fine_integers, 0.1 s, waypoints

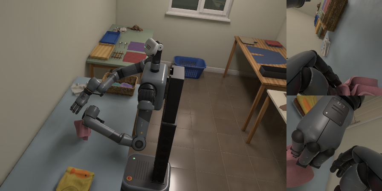R 538 214 1049, 48 -2 -88, 13 99 4, 41, tips 17 18 124, 26 76 125, 6 76 124, -15 76 121. L 466 242 994, 48 0 -88, -8 100 -5, 1, tips 16 -33 124, 24 -50 125, 6 -51 126, -13 -48 121. Base. Camera -17 1423 2098, 7 -82 -57, -98 -15 9
53813,21351,104940,1812,26331,126,4137,1699,1787,12362,2616,7571,12470,560,7576,12443,-1518,7591,12098,46630,24195,99407,-1252,26387,-320,125,1635,-3296,12362,2374,-5021,12486,560,-5121,12598,-1261,-4752,12078,0,0,0

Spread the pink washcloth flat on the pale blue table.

55608,17324,105606,3506,26966,294,4177,1689,1798,12362,2587,7567,12471,560,7585,12411,-1561,7592,12096,47492,23472,101207,-2246,27067,-533,0,2044,-6398,11066,2267,-3143,11561,560,-3987,11992,-1269,-4743,12079,-16,0,7
